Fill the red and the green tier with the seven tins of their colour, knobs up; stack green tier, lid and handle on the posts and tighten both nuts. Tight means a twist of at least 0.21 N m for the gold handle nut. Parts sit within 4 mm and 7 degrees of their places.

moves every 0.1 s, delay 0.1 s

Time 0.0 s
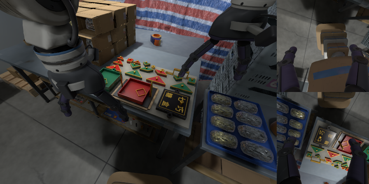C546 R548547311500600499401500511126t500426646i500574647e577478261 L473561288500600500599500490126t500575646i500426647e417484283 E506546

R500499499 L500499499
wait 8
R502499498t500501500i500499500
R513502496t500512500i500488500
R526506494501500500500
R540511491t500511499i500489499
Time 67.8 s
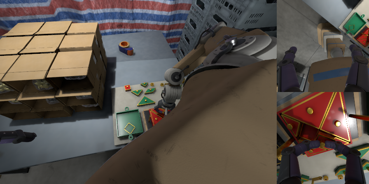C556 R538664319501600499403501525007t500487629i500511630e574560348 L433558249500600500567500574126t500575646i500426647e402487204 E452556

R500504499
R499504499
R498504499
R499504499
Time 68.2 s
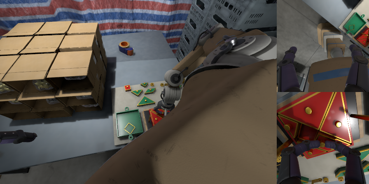C556 R538666319501600499403501525007t500487629i500511630e573561348 L433558249500600500567500574126t500575646i500426647e402487205 E452556

R500504499
R500504499
R500504499
R500504499
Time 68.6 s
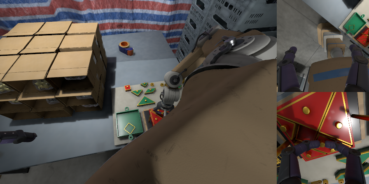C556 R538669319501600499403501525007t500487629i500511630e572563348 L433558249500600500567500574126t500575646i500426647e402487204 E452556

R500502499
R500500499
hold
R500499498
hold
Rt500503499i500494497
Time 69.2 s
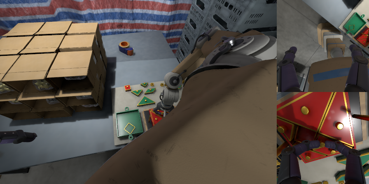C556 R538670319501600499403501525007t500487629i500511630e572564348 L433558249500600500567500574126t500575646i500426647e402487204 E452556

Rt500501500i500499500
Rt500498500i500502500
Rt500496500i500504500
Rt500494500i500507500
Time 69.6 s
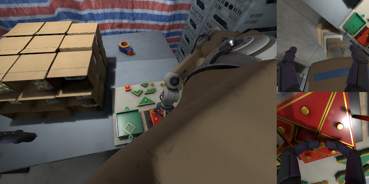C556 R538670319501600499403501525010t500486630i500512631e572564348 L433558249500600500567500574126t500575646i500426647e402487204 E452556

Rt500494500i500507500
Rt500498500i500505500
Ri500502500
R500495500
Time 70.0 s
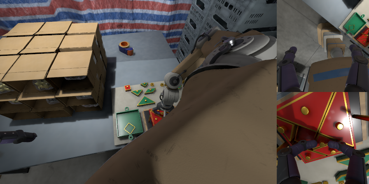C556 R538670319501600499403501525023t500480629i500519630e572564348 L433558249500600500567500574126t500575646i500426647e402487204 E452556

R498485501501499500500
R491479507501498501500
R479482520500496501500t500500501
R467490532500493500500
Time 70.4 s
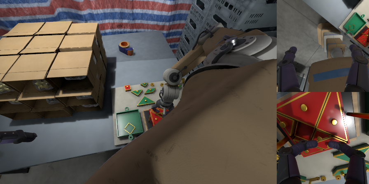C556 R535664322499600500403499523022t500480629i500519630e572561349 L433558249500600500567500574126t500575646i500426647e402487205 E452556

R458495540500492499500
R454497543500492499500
R453498544501491499500e460500509
R454498543501491500500e459499507
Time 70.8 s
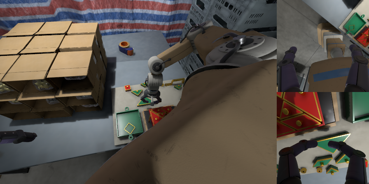C556 R518663339500600499401500511022t500480630i500519630e562561352 L433558249500600500567500574126t500575646i500426647e402487204 E452556

R453498544501491500500e457500504
R455498543501492500500e455501501
R454498543501492500500e450500497
R455498543501492500500
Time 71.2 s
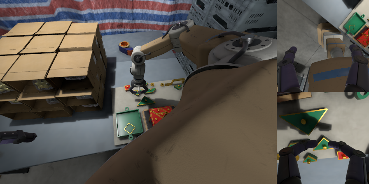C556 R501663356500600499400500500022t500480630i500519630e544560354 L434558249500600500567500574126t500575646i500426647e402487204 E452556

R460500539501492500500
R467504532501493500500
R477511522501496500500e446511472
R487514512502498500500e457517470
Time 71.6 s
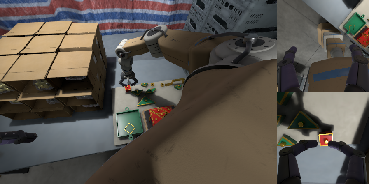C556 R482665374500600498401500488022t500480630i500519630e520562349 L434558249500600500567500574126t500575646i500426647e403487204 E452556

R494507506e474514479
Re491508490
hold
hold
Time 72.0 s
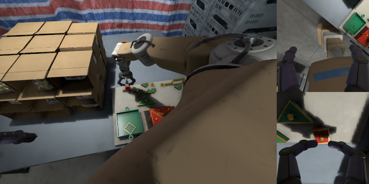C556 R480668377500600500401500486022t500480630i500519630e509566341 L434558249500600500567500574126t500575646i500426647e403487204 E452556

R503505498
R503511497
R502512497
R502510498t500505500i500495500
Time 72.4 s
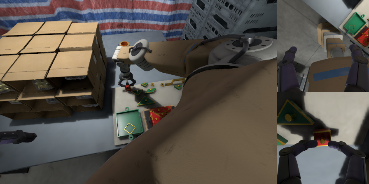C556 R480671376500600500401500487022t500480630i500519630e507570337 L434558249500600500567500574126t500575646i500426647e403487204 E452556

R501505498
Rt500505500i500495500
Rt500503500i500495500
R502498498t500503500i500495500
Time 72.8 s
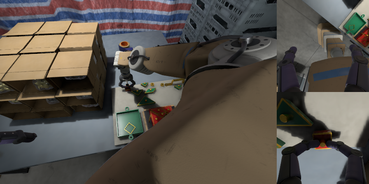C556 R480674377500600500401500487012t500485630i500514631e506573334 L434558249500600500567500574126t500575646i500426647e403487204 E452556

Rt500503500i500495500
Rt500500499i500498499
Rt500502497i500494496
Rt500504496i500491494
hold
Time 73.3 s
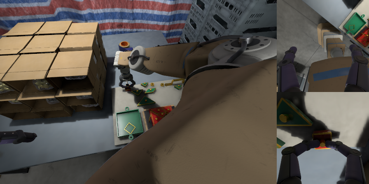C556 R480674377500600500401500487009t500486630i500512630e506573334 L434558249500600500567500574126t500575646i500426647e403487204 E452556

R502495498t500506497i500491495
R503485497i500491496e505485514
R502472496e516471529
R504465493500497500500e530466537
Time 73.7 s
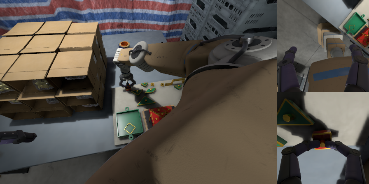C556 R480671377500600500401500487008t500487629i500511630e507571337 L434558249500600500567500574126t500575646i500426647e403487204 E452556

R511465487499492500500
R521472477499488500500
R532483464499484500500
R540492455500482500500
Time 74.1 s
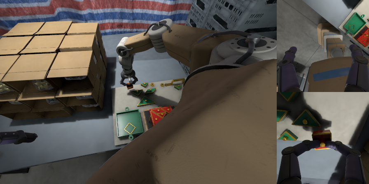C556 R486659370500600501403500474007t500487629i500511630e524558351 L434558249500600500567500574126t500575646i500426647e403487204 E452556

R546497449499481500500
R549499446499479500500
R549499446499479499500
R550499445499479499500
